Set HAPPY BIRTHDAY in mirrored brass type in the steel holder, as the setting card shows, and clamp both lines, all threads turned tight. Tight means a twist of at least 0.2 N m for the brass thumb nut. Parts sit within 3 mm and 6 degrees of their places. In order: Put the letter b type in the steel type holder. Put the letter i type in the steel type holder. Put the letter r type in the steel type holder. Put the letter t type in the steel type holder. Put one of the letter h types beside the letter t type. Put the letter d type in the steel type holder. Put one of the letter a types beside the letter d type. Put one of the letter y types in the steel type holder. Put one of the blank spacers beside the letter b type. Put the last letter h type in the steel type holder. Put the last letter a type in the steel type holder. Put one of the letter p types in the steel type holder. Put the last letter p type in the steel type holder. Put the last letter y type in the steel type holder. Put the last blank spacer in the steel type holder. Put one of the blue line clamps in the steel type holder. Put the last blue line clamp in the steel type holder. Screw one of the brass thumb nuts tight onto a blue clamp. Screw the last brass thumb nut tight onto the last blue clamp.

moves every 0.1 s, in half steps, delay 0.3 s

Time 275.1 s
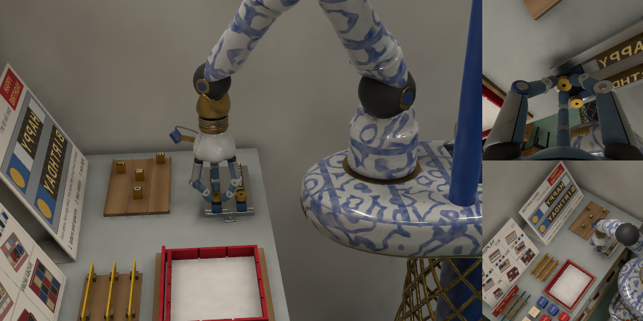C527 R484701600500600500591500541021t500483646i519510647m485510647e532576577

R502500501500396500500t500497500i501500499m497502500
R500500500500398500500
R500500500500400500500
R502500501500398500500t500498500i500499500m499500500
R500498503500400500500t500498501
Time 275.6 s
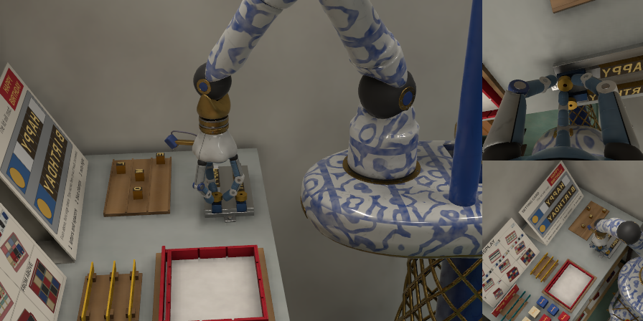C527 R484701600500600500539500592029t500480646i520513647m481513647e531574584

R499498502500400500500t500498501m499499500
R500500500500398500500
R500500500500400500500t500499500
R500500500500400500500
R500500503500398500500
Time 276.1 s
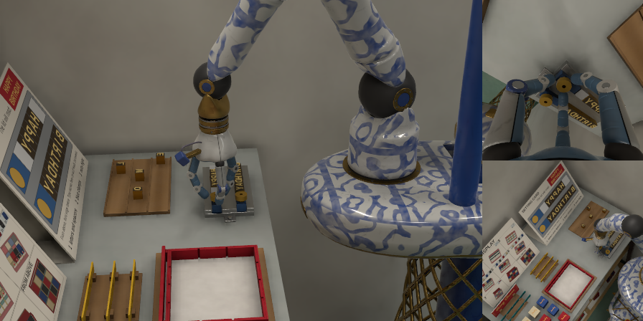C527 R484701600500600500445500584031t500477647i521512647m480512647e531572592

R500500503500398500500
R500498500500400500500
R500498500500400497500
R502500501500398497500
R500500500500398500500
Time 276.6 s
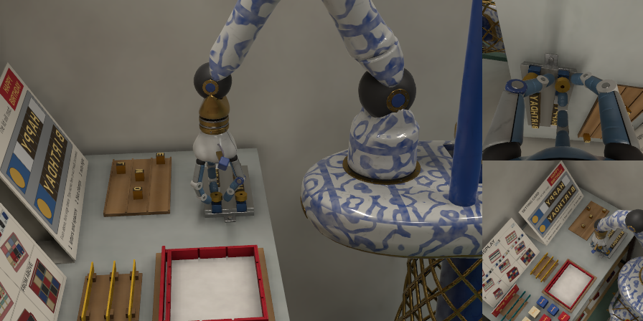C527 R484701600499600500400499501031t500477647i520512647m480512647e531571599

R500500500500400500500
R500500500500400500500
R499500502500398500500
R500500503500398500500
R502500501500400500500
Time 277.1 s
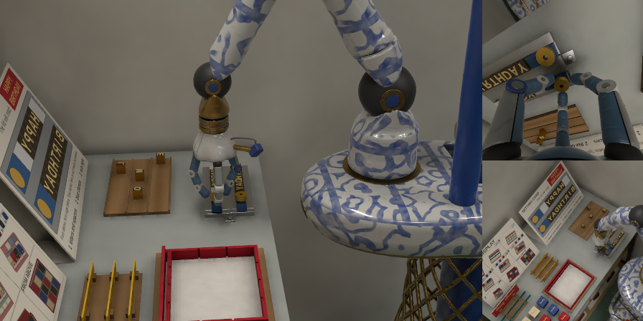C527 R484701600500600500444500417031t500477647i520512647m480512647e531571605

R500500500501400498500
R500500500501398498500
R500500500498400499500
R502500501498400499500
R500500503500398500500t500503500i497498500m502498500
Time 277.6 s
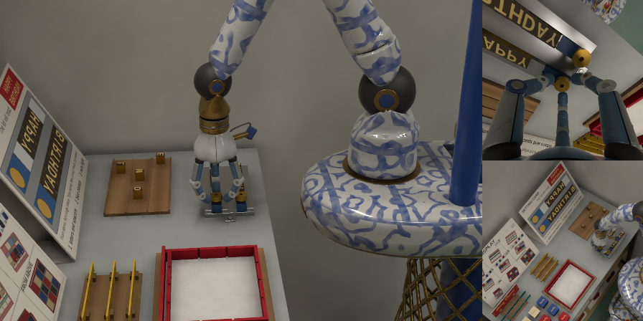C527 R484701600500600500538500408031t500477647i520512647m480512647e530572612

R500500500500400500500t500505500i496497500m504497500
R500500500501406498500i495497500m504497500
R500500500500442500500t500505500i495497500m505498500
Rt500499500i495497500m503499500
R500500500500498500500t500503499i496497498m504498498
